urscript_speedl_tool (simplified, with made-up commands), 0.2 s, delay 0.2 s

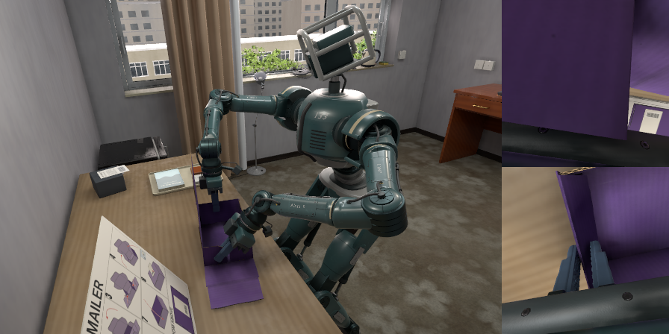R -143 575 891, 1 100 -8, 22 -8 -97, 15. L -114 606 680, -66 73 -15, 22 0 -97, 1. Base. Camera 1437, -2 43 90, 100 4 0

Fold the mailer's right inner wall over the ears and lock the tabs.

right: speedl(in_tool([0.002, 0.002, 0.001, 0.02, 0.00, 0.02]), a=5)
right: rq_move(224)
left: speedl(in_tool([0.000, 0.000, 0.000, 0.00, 0.00, 0.00]), a=5)
left: rq_move(255)
set_base([0.000, 0.000, 0.00])
